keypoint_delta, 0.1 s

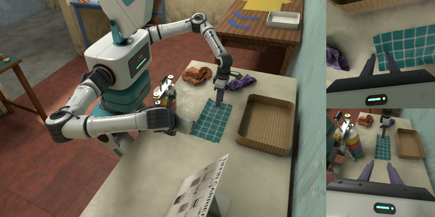R 50 626 611, 35 71 61, 87 0 -50, 50. L 264 840 977, -1 100 -2, -45 -2 -89, 40. Base. Camera 855, -4 66 75, 100 6 0

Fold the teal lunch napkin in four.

R500500500 L500504499 B500500500
